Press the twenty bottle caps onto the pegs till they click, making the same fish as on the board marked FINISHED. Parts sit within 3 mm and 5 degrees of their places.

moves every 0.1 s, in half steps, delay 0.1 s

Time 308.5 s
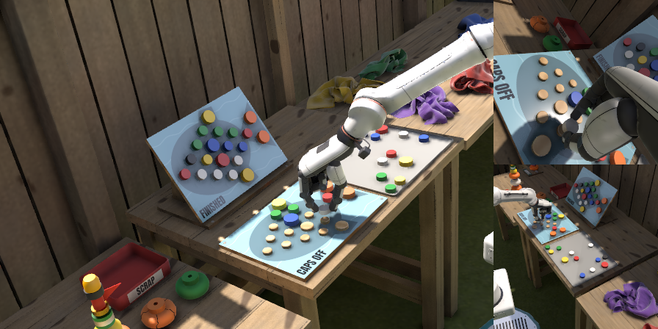C528 R517719585500600501401500517012t521543676i522589678m510564589r485561580l469559572e645614571

hold
R501516502
R501532502
R503538501
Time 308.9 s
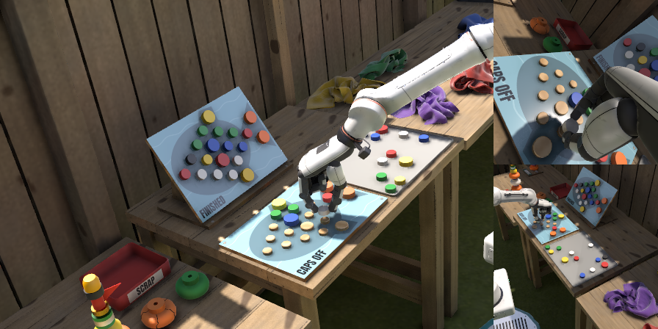C528 R517720585499600500401499517012t521543676i522589678m510564589r485561580l469559572e644614571

R503528501
R503514501
hold
hold
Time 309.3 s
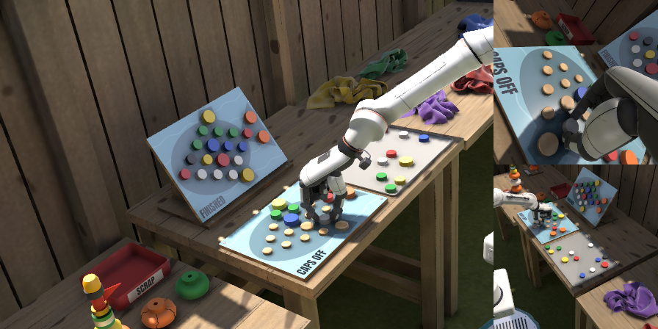C528 R517727585499600500401500517012t521543676i522589678m510564589r485561580l469559572e642615571

Rt501506499i500495499
Rt500499500i500499500
R503498501i500501500
Rt500498500i500501500
Rt500498500i500502500
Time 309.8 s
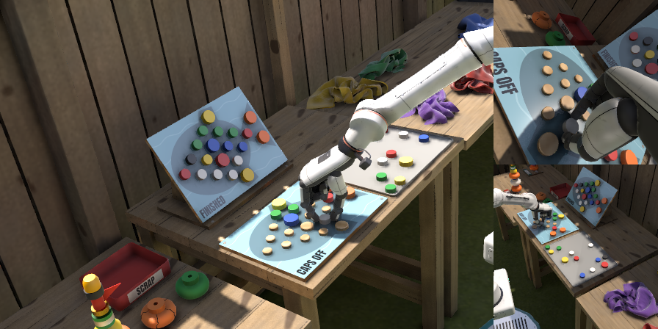C528 R517727585499600500401499517015t521541676i522591678m510564589r485561580l469559572e642615571

R500494500t500497500i500503500
R500480500t500497500i500504500
R505464504i500504500m500498504r500497504l501497503
R521466527500508500500m499498510r501495505l500498504
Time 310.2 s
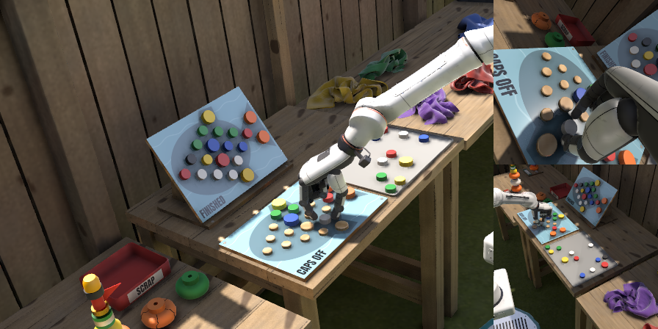C528 R517724585500600500401500517019t521538676i522594678m510564589r485561580l469559572e642615571

R537476552500518500500t500499500m499498512r500499507l501497508
R555486574500526500500m500498506r500499505l500500505
R563488586500530500500m500499505l501499503
R566490591502532499500i499500500m500500503r500500503l501500502
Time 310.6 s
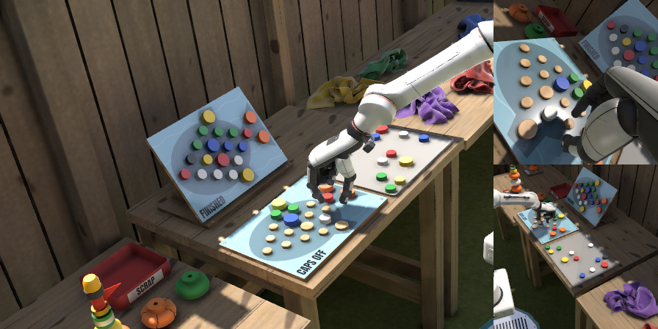C528 R526720597499600500405499531020t521537676i522596678m509560600r486558587l469557580e650613571

R566492591502532499500r500500503l501500502
R567496592501532497500m500501502r500500503l501500502
R569498591501534497500m500501502r500500503l500500503
R569502591503534498500r500500503
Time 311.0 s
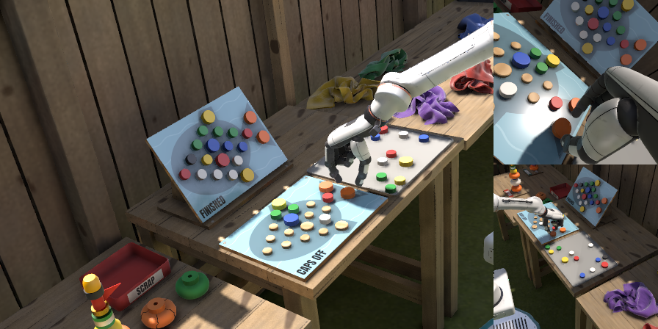C528 R541719618499600499417500555020t521537676i521597678m509561604r486557591l470556582e660611571

R567502592503532498500m499501502r500500503
R567506592502532499500l501499501
R566506591502532499500
R566510591503532498500
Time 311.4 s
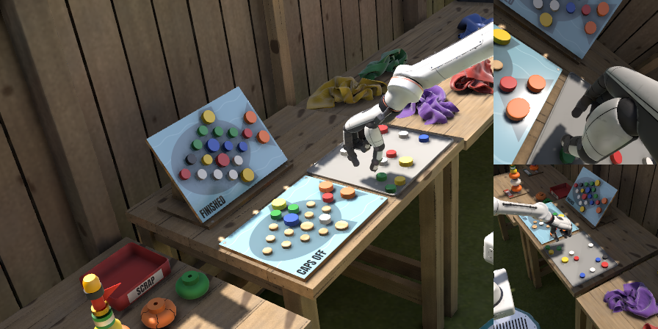C528 R554719635499600499430500572020t521537676i521597678m509561605r486557594l470556585e662611570

R564514587503530498500
R554518572503526498500
R541516554503520498500
R522510529503510498500i500499499
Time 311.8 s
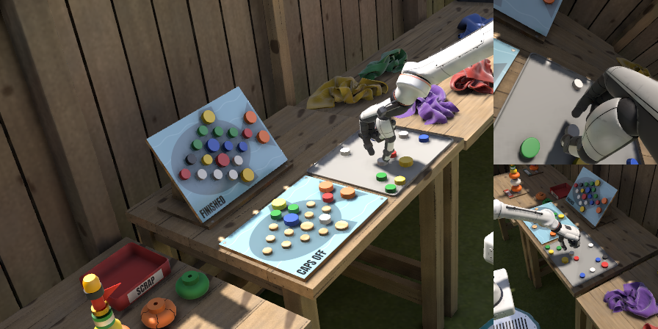C528 R566723652499600499446500584020t521537676i521597678m509561605r486557594l470555585e662611572

hold
Ri501499500
hold
hold
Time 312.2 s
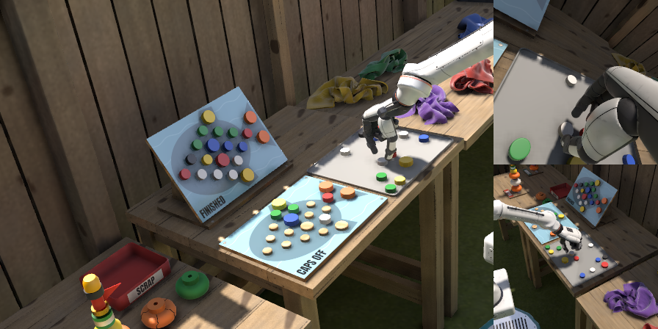C528 R567724654500600500448499586020t521537676i522596678m508562605r486557594l470555585e661611573

hold
hold
R502500499
hold
Ri499500500
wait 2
R502512499
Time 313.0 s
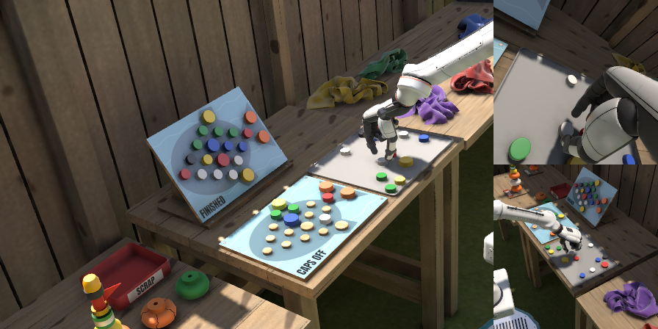C528 R567724654500600501448499586020t521537676i522597678m508562605r486557594l470555585e661611573

R502524499
R502526499
R502518499
hold
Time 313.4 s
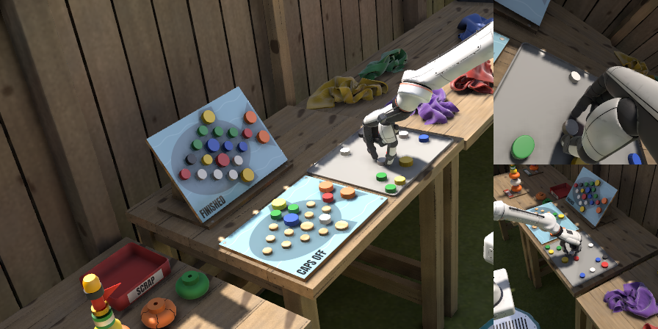C528 R567729654500600500448500586020t521537676i522597678m508562605r486557594l470555585e659611574

R503502501
hold
hold
hold
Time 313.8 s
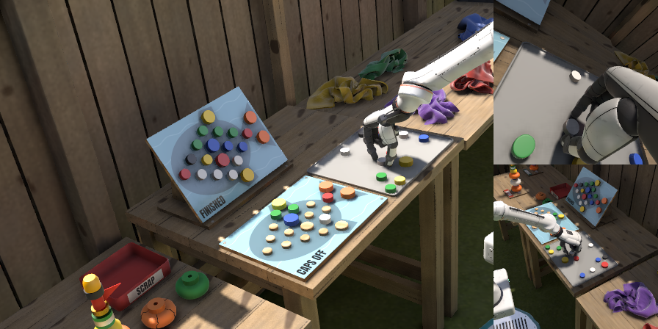C528 R567729654500600501448499586021t521537676i522596678m508562605r486557594l470555585e659611574

R502500499t501501501i500497500
R503498501t500504501i500495500
Rt500504500i500494500
Rt500502500i499498500
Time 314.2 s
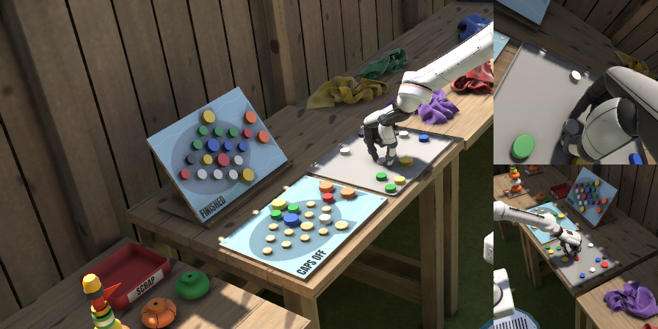C528 R567729654500600500448500586018t521538677i522594678m508562605r486557594l470555585e659611574

Rt500507498i500494498m500500499r500500499l500500499
Rt501511497i501490497m501500495r500500496l501500496
Rt501514497i501487497
R502496499i501489497m500500495r500500496l501501496
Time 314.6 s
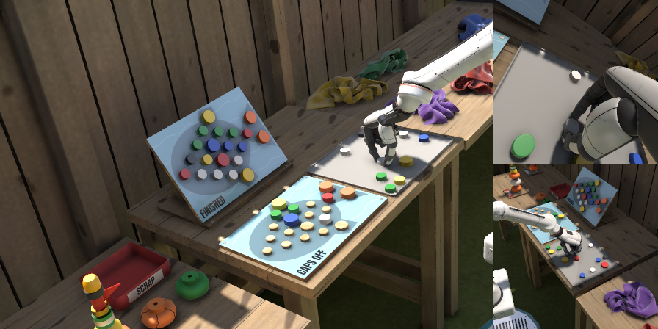C528 R567729654500600501448499586011t521543676i522589677m509562602r486557591l470555582e659611574

R502480499m500500495r500500496l501501496
R499464496r500500496
R485462474500494500500m500500496r500501496l500501497
R467470447499484498500m500500496r500501496l500501497
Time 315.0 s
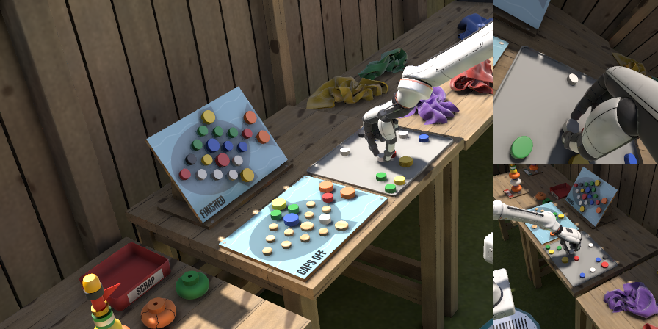C528 R567724653500600501448499586011t521543676i522589677m509562597r486557587l470556578e661611573

R455476426499478498500
R446478413498476501500m500500496r500501496l500501497
R442482407498474501500m500500496l500501497
R441486405498472501500
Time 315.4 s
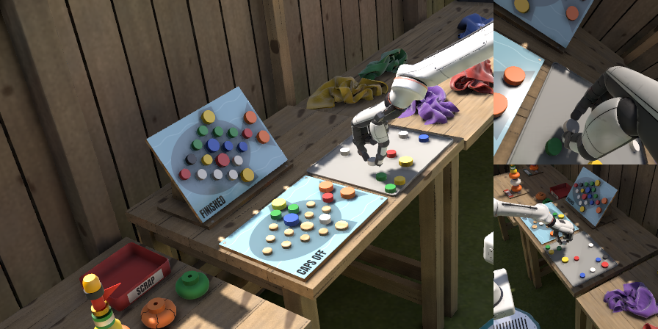C528 R555719635500600501433499575011t521543676i522589677m510562592r486558582l469558574e664611570

R441490405498472501500m500501497r499502498l500501498
R442492407498474501500
R442496407496474501500
R442496407496472501500m500501500r500502499
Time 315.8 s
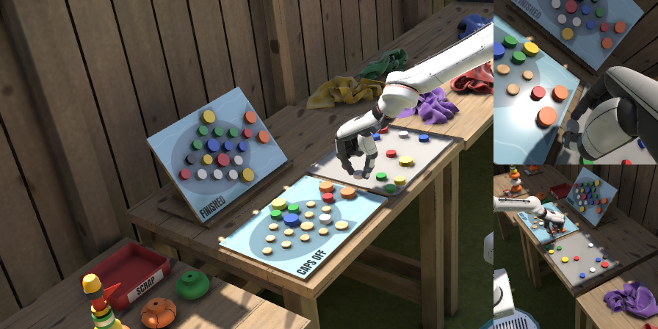C528 R542717614501600501420500560011t521543676i522589677m510563589r486560580l469559572e661611569

R443498405497472502500
R442498404497474502500
R442502407498474501500
R442502407498472501500
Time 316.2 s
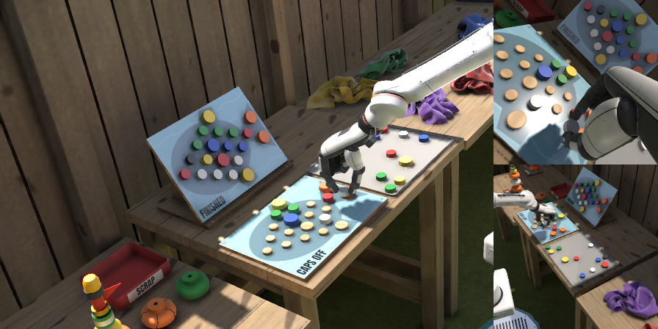C528 R531717597501600501411500545012t521543676i522589677m510564589r486561579l469559572e657611569

R442506407497472502500
R443508408497474502500
R454510425497480502500
R466508443497484502500
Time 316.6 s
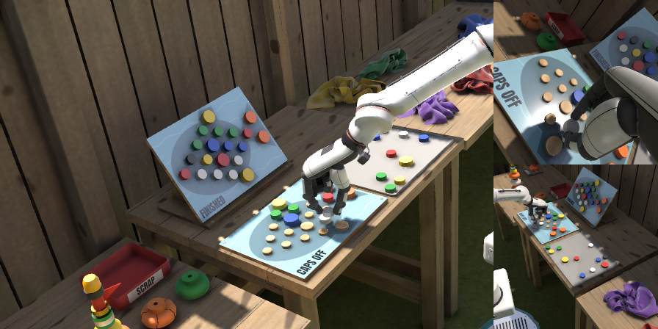C528 R517719576501600501403501526012t521543676i522589677m510564589r486561579l469559572e645614568

R483504471497490502500
R493500490
hold
R503500501
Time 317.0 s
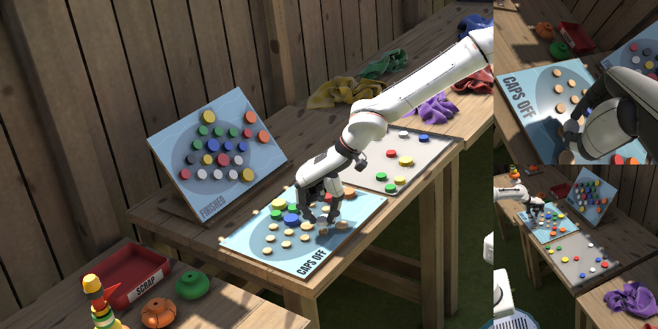C528 R514719572500600500402500521012t521543676i522589677m510564589r486561579l469559572e643614568

R503502501
R503516501
R502532499
R502536499
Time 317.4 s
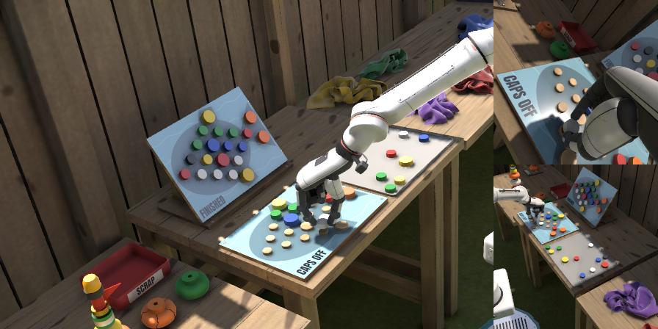C528 R515722572500600500402500521012t521543676i522589677m510564589r486561579l469559572e642614568

R502528499
R503516501
hold
hold
